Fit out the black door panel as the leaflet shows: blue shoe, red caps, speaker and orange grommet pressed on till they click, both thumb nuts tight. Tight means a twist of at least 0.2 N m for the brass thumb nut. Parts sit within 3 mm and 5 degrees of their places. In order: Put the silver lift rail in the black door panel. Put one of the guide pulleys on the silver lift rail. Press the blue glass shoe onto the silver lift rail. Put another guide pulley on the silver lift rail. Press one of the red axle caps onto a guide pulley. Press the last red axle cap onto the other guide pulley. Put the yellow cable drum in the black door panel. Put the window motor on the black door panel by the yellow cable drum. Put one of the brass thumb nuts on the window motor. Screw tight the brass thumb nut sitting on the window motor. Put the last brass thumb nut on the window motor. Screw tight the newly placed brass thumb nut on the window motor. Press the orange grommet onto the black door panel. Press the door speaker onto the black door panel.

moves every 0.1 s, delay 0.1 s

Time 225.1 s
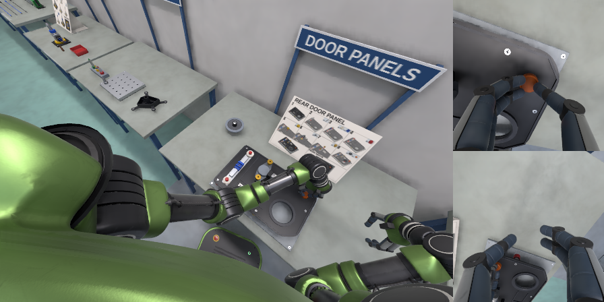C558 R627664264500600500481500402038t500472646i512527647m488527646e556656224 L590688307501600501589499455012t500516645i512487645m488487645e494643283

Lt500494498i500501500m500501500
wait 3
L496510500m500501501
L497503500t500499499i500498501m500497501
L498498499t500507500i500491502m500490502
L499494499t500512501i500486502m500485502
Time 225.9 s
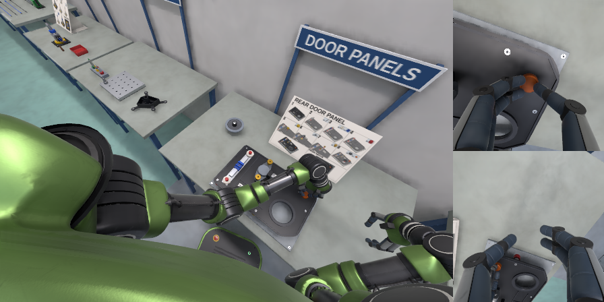C558 R626665264500600500481500402038t500472646i512527647m488527646e555656224 L589688307500600500589500455013t500517644i512487644m488486644e493643282

L499492499t500512501i500484502m500484502
L499490498i500491501m500491501
Lm500497500
hold
hold
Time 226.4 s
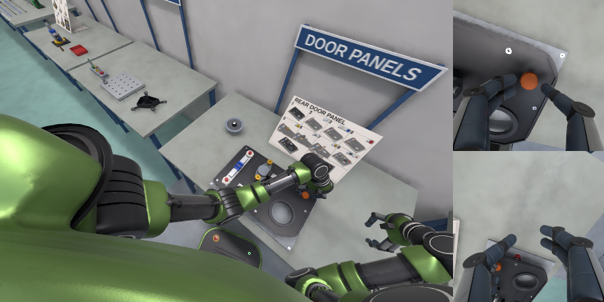C558 R626664263500600500481500402038t500472646i512527647m488527646e555656223 L589686306500600501589500455040t500529645i512472647m488472646e494642281

hold
L499499500
hold
hold
L499488500t500502500i500498500m500498500
L499477500
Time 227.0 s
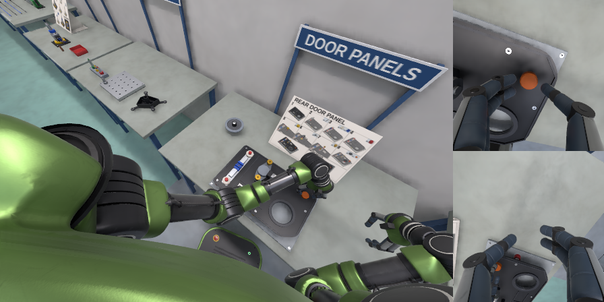C558 R626664263500600500481500402038t500472646i512527647m488527646e554656223 L589684306500600500589500455041t500530645i512471647m488471646e494642281

L499464500i500499500
L497457502500499500500
L489456512499496500500
L480461525499492500500
L468475542500487500500
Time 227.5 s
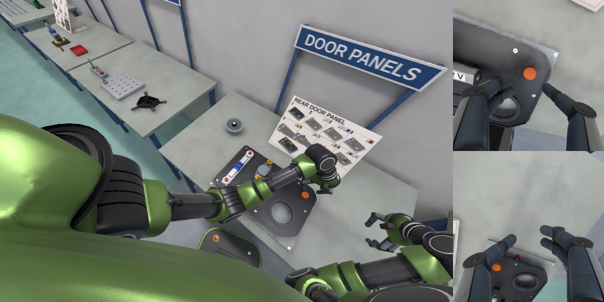C558 R626664263500600500481500402038t500472646i512527647m488527646e554656224 L585669311500600500591500460043t500531645i512471647m488470646e495641284

L459490554500483500500
L454502562500480501500
L452507565500479501500
L452508565500479500500
L451508565500479500500
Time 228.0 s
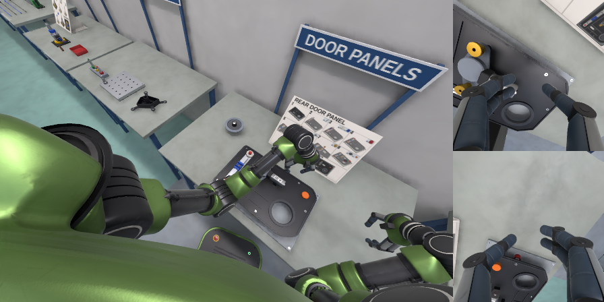C558 R626664263500600500481500402038t500472646i512527647m488527646e554656223 L568669336500600499599500486043t500531645i512471647m488470646e486644290

L452508565501480500500
L452508566501480500500
L452508566501480500500
L451508566500479501500
L451508565500479501500
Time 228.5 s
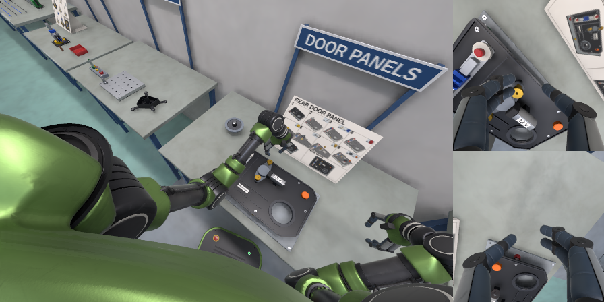C558 R626664263500600500481500402038t500472646i512527647m488527646e555656223 L551672360500600499599500511043t500531645i512471647m488470646e479644297

L451508565501479500500
L452508565501479500500
L452507565501479500500
L452507565501479500500
L451508565501480500500
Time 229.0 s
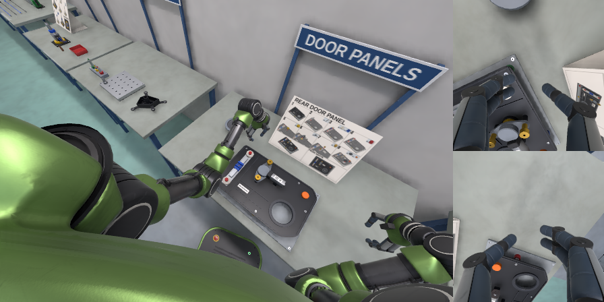C558 R626664263500600500481500402038t500472646i512527647m488527646e555656223 L530676389500600499591500543043t500531645i512471647m488470646e474641307

L452508565501480500500
L452508565501480500500
L454507562501480500500
L458507557501482500500
L468508542501486500500
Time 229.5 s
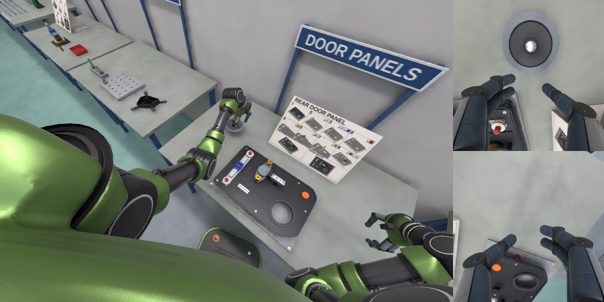C558 R626664263500600500481500402038t500472646i512527647m488527646e555656223 L513679412501600499577500564043t500531645i512471647m488470646e469633320

L479510527501491501500
L489509513
hold
L498502502
hold
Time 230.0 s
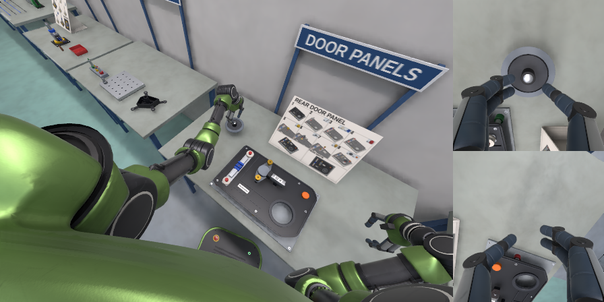C558 R626664263500600500481500402038t500472646i512527647m488527646e555656223 L508683420500600500572500570043t500531645i512471647m488470646e468629325

L499500500
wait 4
L500499498
hold
hold
L500499499
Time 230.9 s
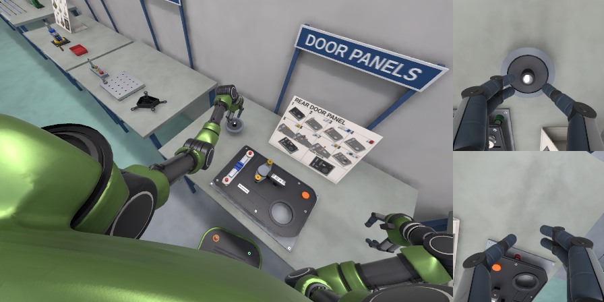C558 R626664263500600500481500402038t500472646i512527647m488527646e555656223 L508683420500600500572500569043t500531645i512471647m488470646e468630325

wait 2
L499505499500499499500
L499512499
L499519499
L499522499
L500521500
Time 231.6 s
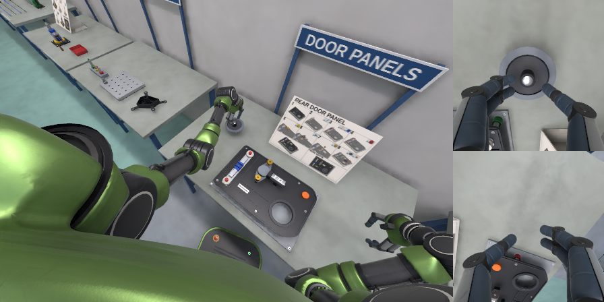C558 R626664263500600500481500402038t500472646i512527647m488527646e555656223 L508688420500600500571500570043t500531645i512471647m488470646e468630325

L500518499
L500512499
L499506499
hold
hold
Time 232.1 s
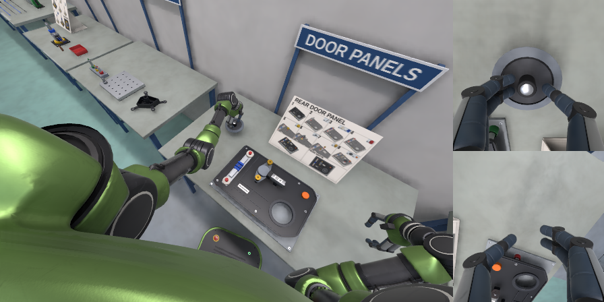C558 R626664263500600500481500402038t500472646i512527647m488527646e555656223 L508693420500600500571500570043t500531645i512471647m488470646e468629325

hold
Lt500496500i500505500m500504500
Lt500495500
Lt500495500i500505500m500504500
Lt500495500i500505500m500504500
Lt500495500i500505500m500504500
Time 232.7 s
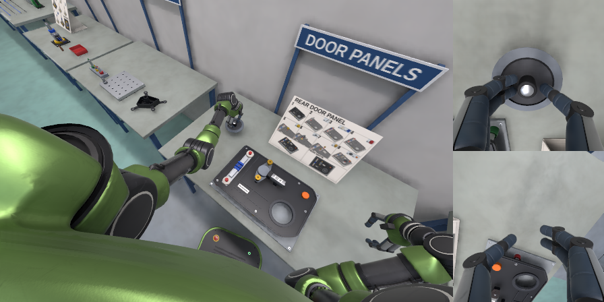C558 R626664263500600500481500402038t500472646i512527647m488527646e555656223 L508693420500600500571500570034t500526645i512476647m488474646e468629325

Lt500495500i500505500m500504500
Lt500495500i500505500m500504500
Lt500495500i500501500m500504500
Lt500501500m500504500
Lt500501499m500501500
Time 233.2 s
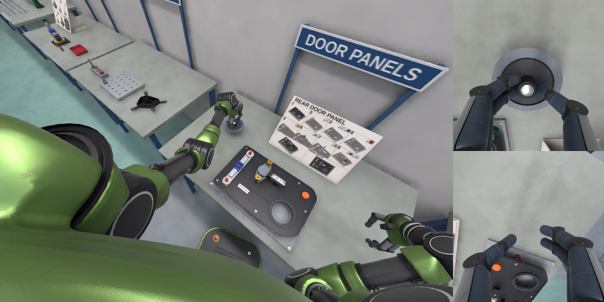C558 R626664263500600500481500402038t500472646i512527647m488527646e555656223 L508693420500600500571500570025t500522646i512479647m488480647e468629325

Lt500486495i500513496m500509497
Lt500474489i500521492m500518493
L500497499t500473487i500522491m500520492
L500488499i500522491
L500476498i500523491m500520492
L501462495500501500500t500474487i500525489m500522491
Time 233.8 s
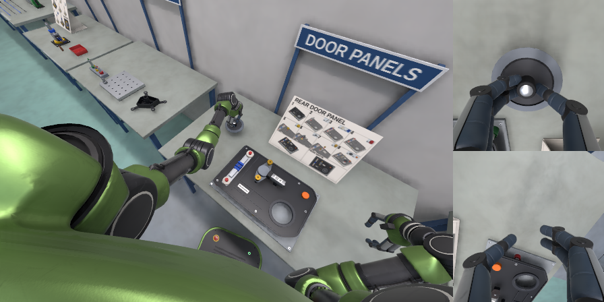C558 R626664263500600500481500402038t500472646i512527647m488527646e555656223 L508691419500600500571500570020t500517644i512480647m488481646e468630324

L503454488500504500500t500471484i500528487m500525489
L510457470500510500500t500468482i500530486m500527488
L517466451500516500500t500468481m500528487
L523475435500521500500
L526481427499524500500t500468482
